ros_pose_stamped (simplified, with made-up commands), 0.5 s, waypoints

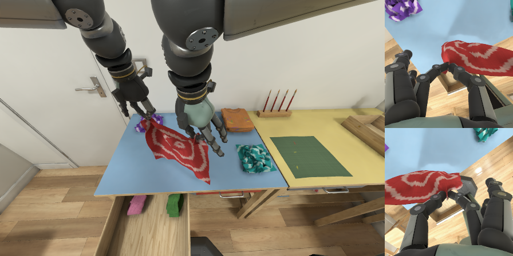R 397 -21 1133, 15 -9 -98, -51 -86 0, 0, tips 0 -13 146, 23 78 145, 0 4 148, -23 83 143. L 497 151 1133, 14 -9 -99, -50 -86 0, 0, tips 0 8 145, 23 -77 145, 0 -7 147, -23 -77 146. Base. Camera 137 -1 1410, 73 -2 -69, -3 -100 0
right_pose: {position: {x: 0.3966, y: -0.0214, z: 1.1332}, orientation: {x: 0.961, y: -0.261, z: 0.087, w: 0.025}}
right_gripper: {position: 0.0000}
right_thumb: {thumb_x: 0.0000, thumb_y: -0.0135, thumb_z: 0.1459}
right_index: {index_x: 0.0230, index_y: 0.0775, index_z: 0.1453}
right_middle: {middle_x: 0.0000, middle_y: 0.0040, middle_z: 0.1477}
right_ring: {ring_x: -0.0230, ring_y: 0.0834, ring_z: 0.1435}
left_pose: {position: {x: 0.4967, y: 0.1511, z: 1.1335}, orientation: {x: 0.962, y: -0.259, z: 0.080, w: 0.023}}
left_gripper: {position: 0.0000}
left_thumb: {thumb_x: 0.0000, thumb_y: 0.0079, thumb_z: 0.1445}
left_index: {index_x: 0.0230, index_y: -0.0774, index_z: 0.1451}
left_middle: {middle_x: 0.0000, middle_y: -0.0068, middle_z: 0.1474}
left_ring: {ring_x: -0.0230, ring_y: -0.0769, ring_z: 0.1456}
base: {forward: 0.0000, left: 0.0000, turn_left: 0.000}

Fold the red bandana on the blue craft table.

right_pose: {position: {x: 0.3967, y: -0.0214, z: 1.1333}, orientation: {x: 0.961, y: -0.261, z: 0.087, w: 0.025}}
right_thumb: {thumb_x: 0.0000, thumb_y: 0.0045, thumb_z: 0.1379}
right_index: {index_x: 0.0230, index_y: 0.0770, index_z: 0.1448}
right_middle: {middle_x: 0.0000, middle_y: -0.0210, middle_z: 0.1327}
right_ring: {ring_x: -0.0230, ring_y: 0.0883, ring_z: 0.1400}
left_pose: {position: {x: 0.4966, y: 0.1512, z: 1.1336}, orientation: {x: 0.962, y: -0.259, z: 0.080, w: 0.023}}
left_thumb: {thumb_x: 0.0000, thumb_y: -0.0070, thumb_z: 0.1377}
left_index: {index_x: 0.0230, index_y: -0.0774, index_z: 0.1450}
left_middle: {middle_x: 0.0000, middle_y: 0.0181, middle_z: 0.1335}
left_ring: {ring_x: -0.0230, ring_y: -0.0761, ring_z: 0.1455}
